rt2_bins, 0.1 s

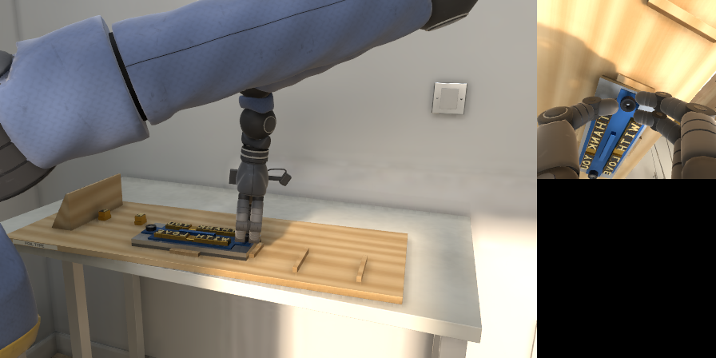R 645 -240 48, -2 10 -99, -88 -48 -3, 22, tips 0 -23 159, 15 22 161, -15 22 160. Base. Camera -232 -723 447, 87 42 -26, 44 -90 1

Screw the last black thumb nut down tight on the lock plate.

0 128 128 128 128 124 166 218 128 128 128 128 128 128 128 128 128 128 128 128
